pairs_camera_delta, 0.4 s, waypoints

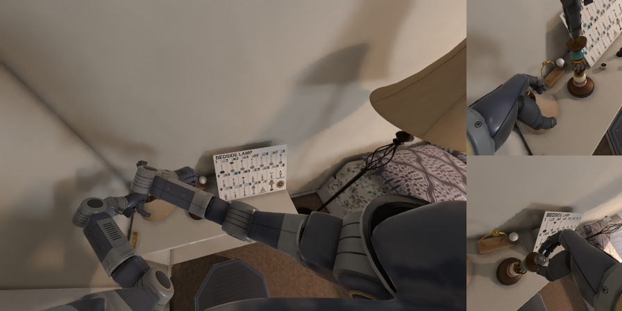R -197 125 680, 1 63 77, 61 -62 50, 23, tips 16 26 124, 24 64 125, 6 64 125, -10 43 56, -22 41 51. L -358 223 693, 20 65 73, -21 76 -62, 64, tips 15 -7 125, 24 -87 126, 6 -86 125, -10 -40 66, -21 -39 60. Base. Camera 901, 0 -64 -77

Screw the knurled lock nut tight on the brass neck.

R: position x=+0 y=+1 z=+0 rotation rx=-0.4 ry=-15.7 rz=-18.9 grip=+13 thumb thumb_x=-1 thumb_y=-5 thumb_z=+0 index index_x=+0 index_y=+8 index_z=+0 middle middle_x=+0 middle_y=+7 middle_z=+0 ring ring_x=+0 ring_y=-2 ring_z=+3 little little_x=+0 little_y=-2 little_z=+2 | L: position x=+0 y=+0 z=+0 rotation rx=+0.0 ry=-0.1 rz=+0.0 thumb thumb_x=+0 thumb_y=+0 thumb_z=+0 index index_x=+0 index_y=+0 index_z=+0 middle middle_x=+0 middle_y=+0 middle_z=+0 ring ring_x=+0 ring_y=+0 ring_z=+0 little little_x=+0 little_y=+0 little_z=+0 | base forward=+0 left=+0 turn_left=+0.0
